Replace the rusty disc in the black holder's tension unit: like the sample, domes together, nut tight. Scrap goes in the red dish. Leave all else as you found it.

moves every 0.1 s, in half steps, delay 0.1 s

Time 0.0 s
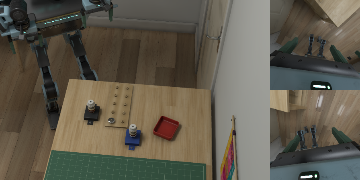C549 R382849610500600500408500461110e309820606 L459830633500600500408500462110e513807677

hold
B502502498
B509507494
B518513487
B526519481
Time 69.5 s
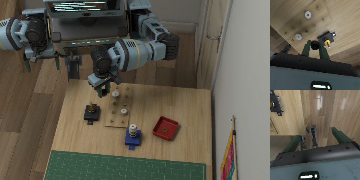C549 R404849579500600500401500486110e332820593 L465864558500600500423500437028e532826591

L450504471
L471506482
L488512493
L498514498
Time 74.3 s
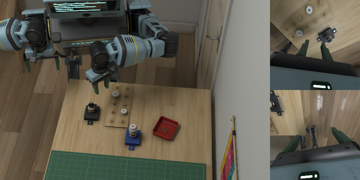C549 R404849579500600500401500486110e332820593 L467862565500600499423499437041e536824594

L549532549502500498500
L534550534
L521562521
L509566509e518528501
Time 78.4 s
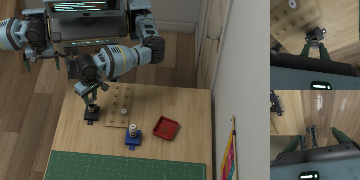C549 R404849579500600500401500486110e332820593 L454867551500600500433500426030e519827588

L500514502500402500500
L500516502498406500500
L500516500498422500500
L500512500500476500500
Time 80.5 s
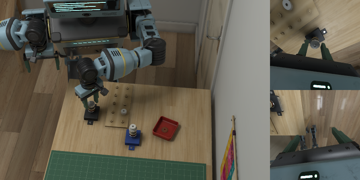C549 R404849579500600500401500486110e332820593 L454871551500600500423500437041e520829588

L516456501500498500500
L516472499500484500500
L512488499500464500500
L514496499500440500500
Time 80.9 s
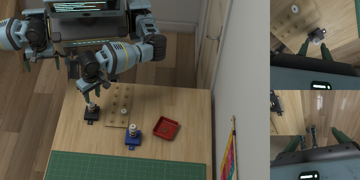C549 R404849579500600500401500486110e332820593 L456862551500600500426500433041e521825589

L520496501500422500500
L528498502500412500500e523478513
L534500500500410498500e527480516
L536500500500410498500e529488514
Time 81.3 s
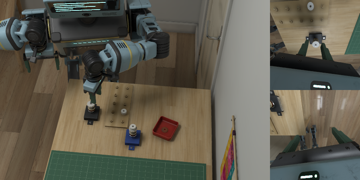C549 R404849579500600500401500486110e332820593 L461862551500600500471500404041e525822591

L536500500500410500500e531490514
L536500500498410500500e531484518
L536500500498408500500e527482518
L536500500500408500500
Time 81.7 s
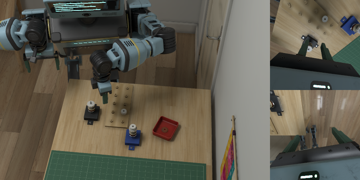C549 R404849579500600500401500486110e332820593 L469862551500600500538500408041e531819594

L536498500500410500500
L536502500500410498500
L534502500500410498500
L530504502500408500500
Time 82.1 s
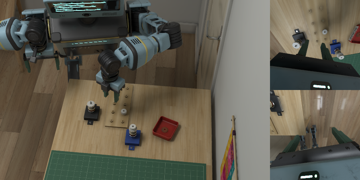C549 R404849579500600500401500486110e332820593 L477862551500600500592500460041e538815599

L526506502500408500500e521502509
L522506499500414500500e516500507
L520510499500422498500e514504505
L514508501500438498500e514512501
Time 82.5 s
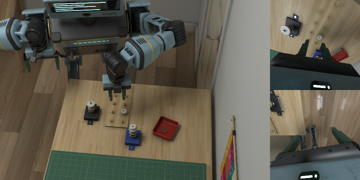C549 R404849579500600500401500486110e332820593 L482863551500600500598500518041e541815600

L512512501500460500500e514516499
L518528499500480500500e518516501
L522548499e522520501
L518562501
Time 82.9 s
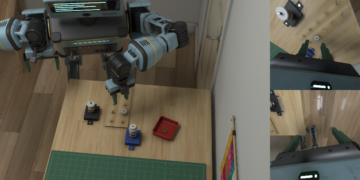C549 R404849579500600500401500486110e332820593 L486867551500600500587500549041e545818601

L508570501
L502564500
L500554500
L500532500
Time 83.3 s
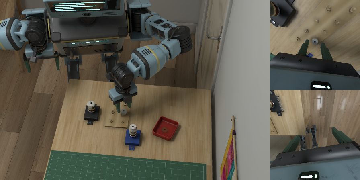C549 R404849579500600500401500486110e332820593 L488882551500600500587500549041e548825599

L500514500
hold
hold
L500500500500500500460
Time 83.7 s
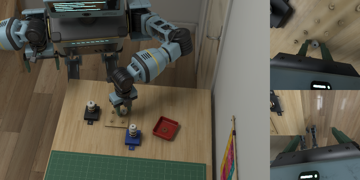C549 R404849579500600500401500486110e332820593 L488885551500600500587500549041e548826599

L500500500500500500460
L500500500500500500461
hold
L500496500
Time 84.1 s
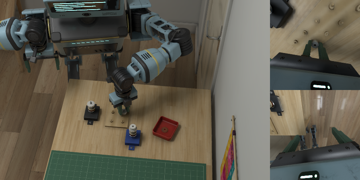C549 R404849579500600500401500486110e332820593 L488885551500600500587500549023e548826599

L500478500
L498456500
L496430500
L490414499
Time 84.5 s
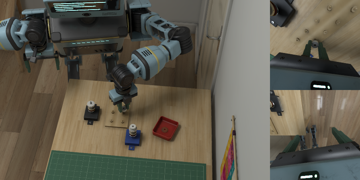C549 R404849579500600500401500486110e332820593 L488878551500600500587500549023e548824599

L472422500e468458504
L450440501
L426466499
L408488498
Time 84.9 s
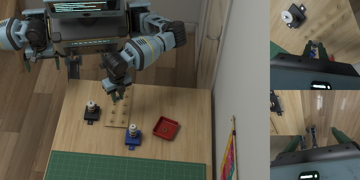C549 R404849579500600500401500486110e332820593 L480863552500600500587500549023e541816600

L400500498
L404504498
L422504499
L442504500
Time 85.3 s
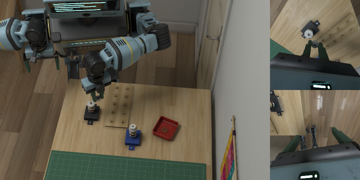C549 R404849579500600500401500486110e332820593 L459863551501600501587499549023e524815594

L470508500
L492514499
L500514500
L500508500
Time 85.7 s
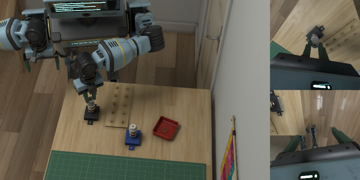C549 R404849579500600500401500486110e332820593 L454865551500600500587500549023e518816593

hold
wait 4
L502500500
hold
hold
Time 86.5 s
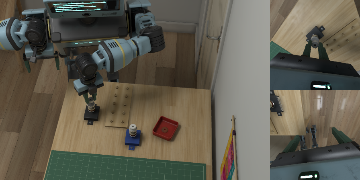C549 R404849579500600500401500486110e332820593 L454866551500600500587500549023e518816593

hold
L500504500
L500508500
L500512500
L500512500
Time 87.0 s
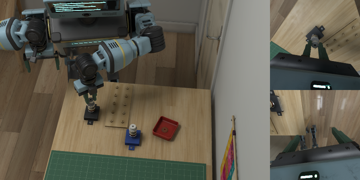C549 R404849579500600500401500486110e332820593 L454866551500600500587500549023e518817592

L500512500
L500510500500504500500
L500506498500524500500
L502502498500550500500
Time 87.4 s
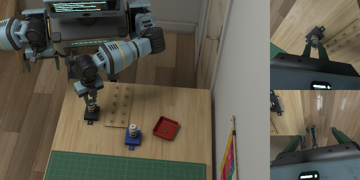C549 R404849579500600500401500486110e332820593 L454869551500600500588500548023e519818592

L502502498500582502500
L502502500500604502500e506516492
L500502500500616500500
L500502498500612500500
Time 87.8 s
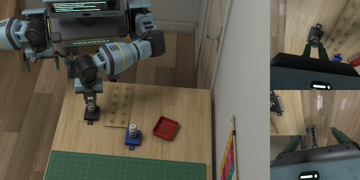C549 R404849579500600500401500486110e332820593 L454869551500600500600500494023e520821591

L500502498500592502500
L502502498500568502500
L502502500500536500500
L500502500500512500500
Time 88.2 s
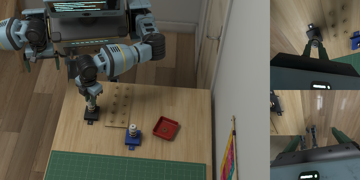C549 R404849579500600500401500486110e332820593 L454869551500600500573500432023e520824589

hold
hold
L500502498500500500510
L500502498500500500503
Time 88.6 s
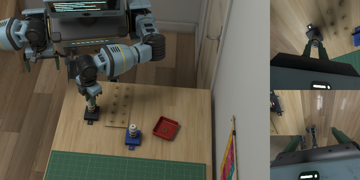C549 R404849579500600500401500486110e332820593 L454869551500600499569500428023e520825589

L512500505
L529498516
L529498522
L511498521
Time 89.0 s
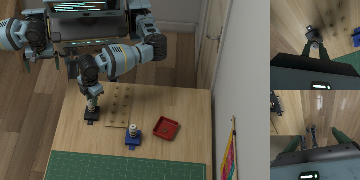C549 R403849579500600500401500487110e332820593 L456869553500600500568500427027e523825590

L476498500
L446500467
L451502453
L478502465
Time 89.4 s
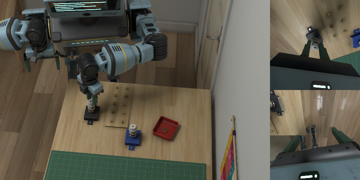C549 R404849579500600500401500486110e332820593 L454869552500600499569499428028e520825589

L520500495e516496503
L554500531e565488514
L551498547
L524498536
